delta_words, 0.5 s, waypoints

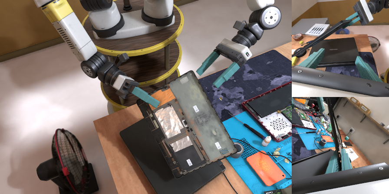R -14 562 443, 81 25 -53, -17 -76 -63, 8. L 175 545 535, -71 53 -46, -38 27 89, 92. Camera 781, -6 76 64, 100 8 0

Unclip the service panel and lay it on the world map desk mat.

R right 29 up 42 away 10 tipaway 17 cw 3 tipright 12 close 8 L right 2 up 19 away 9 tipnear 20 tipleft 7
